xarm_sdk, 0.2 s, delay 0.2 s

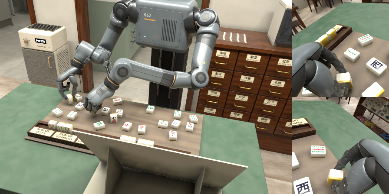R 521 -286 53, 22 24 -94, 65 -76 -4, 7, tips 17 29 123, 25 62 125, 6 44 73, -13 40 66. L 560 -133 54, -17 -30 -94, -93 36 5, 5, tips 16 -31 123, 25 -63 124, 6 -44 69, -13 -40 61. Base. Camera 1302 377 675, -79 -29 -53, -37 93 5
right.set_servo_cartesian([521.0, -286.0, 52.8, -177.4, -19.0, 39.5])
right.set_gripper_position(64)
right.move_thumb(16.6, 29.2, 123.1)
right.move_index(24.8, 61.8, 124.6)
right.move_middle(5.6, 44.0, 73.5)
right.move_ring(-13.1, 40.4, 65.9)
left.set_servo_cartesian([560.2, -133.0, 54.4, 176.8, -20.0, -110.0])
left.set_gripper_position(48)
left.move_thumb(15.9, -31.1, 122.8)
left.move_index(24.9, -62.6, 124.1)
left.move_middle(5.6, -43.5, 69.2)
left.move_ring(-13.2, -40.4, 61.5)
base.move(0.0, 0.0, 0.0)

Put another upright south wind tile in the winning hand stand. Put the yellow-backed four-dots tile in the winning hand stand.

right.set_servo_cartesian([579.0, -279.6, 80.8, -177.4, -19.0, 53.6])
right.set_gripper_position(0)
right.move_thumb(18.0, 41.7, 120.1)
right.move_index(23.9, 50.6, 121.2)
right.move_middle(5.6, 44.0, 69.3)
right.move_ring(-13.2, 40.4, 60.9)
left.set_servo_cartesian([592.3, -86.3, 82.0, 177.0, -20.0, -96.5])
left.set_gripper_position(0)
left.move_thumb(18.1, -41.5, 119.9)
left.move_index(23.9, -52.8, 121.0)
left.move_middle(5.6, -43.5, 65.8)
left.move_ring(-13.2, -41.4, 57.5)
